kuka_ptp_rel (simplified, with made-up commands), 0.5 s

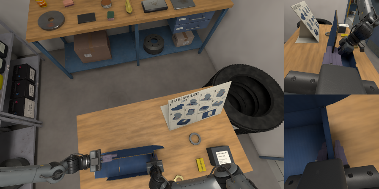R joints 20 20 -127 83 51 -61 64, 158 -78 29, 50 4 -86, 25 -96 10, 18. L joints 8 64 -96 103 23 39 14, 147 141 229, 26 -95 -16, -96 -25 -10, 3. Torso joints 750. Base. Camera 216 6 998, 36 4 -93, 11 -99 0

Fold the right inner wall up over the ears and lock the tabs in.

R: PTP_REL {A1 -1.41, A2 -0.55, A3 1.38, A4 -2.76, A5 -1.39, A6 1.81, A7 0.92}
R: GRIP(17.3)
L: PTP_REL {A1 0.02, A2 0.19, A3 -0.02, A4 0.18, A5 -0.02, A6 -0.01, A7 -0.02}
L: GRIP(0.0)
